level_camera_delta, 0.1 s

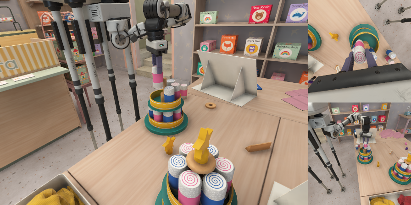R 1 213 671, 0 100 0, -37 0 93, 33. Base. Camera 1274, -3 49 87, 100 6 0

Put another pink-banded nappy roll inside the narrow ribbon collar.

R501532499500500500498 B500500500
